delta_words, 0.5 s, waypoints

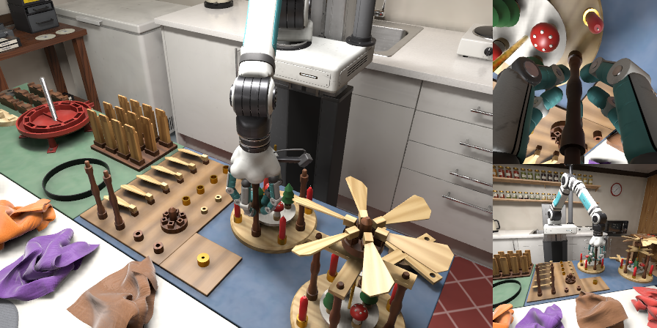R 10 558 654, 1 100 1, -86 2 -51, 28, tips 0 -22 147, 21 -7 147, 13 18 146, -13 18 146, -21 -7 146. Base. Camera 1509, -1 57 82, 100 2 0

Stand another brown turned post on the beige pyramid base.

R left 6 up 83 away 2t500500500i500500500m500500501r500500500l500500500
